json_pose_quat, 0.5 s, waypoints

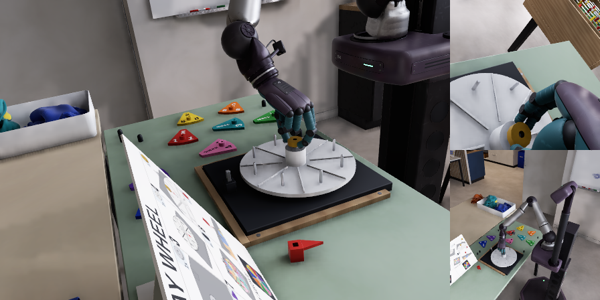R 414 182 100, 0 0 -100, -49 87 0, 23, tips 14 25 124, 24 64 126, 7 63 125, -10 42 56, -22 41 51. Base. Camera 758 813 448, -25 -86 -45, -93 34 -12
{"arm": {"position": [0.414, 0.182, 0.100], "rotation": [0.001, 0.254, -0.967, 0.002], "gripper": 0.023, "thumb": [0.014, 0.025, 0.124], "index": [0.024, 0.064, 0.126], "middle": [0.007, 0.063, 0.125], "ring": [-0.010, 0.042, 0.056], "little": [-0.022, 0.041, 0.051]}, "base": [0.000, 0.000, 0.000]}

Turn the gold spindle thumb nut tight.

{"arm": {"position": [0.414, 0.182, 0.099], "rotation": [0.002, -0.360, -0.933, -0.002], "gripper": 0.008, "thumb": [0.019, 0.045, 0.119], "index": [0.022, 0.053, 0.122], "middle": [0.006, 0.053, 0.121], "little": [-0.022, 0.042, 0.051]}}
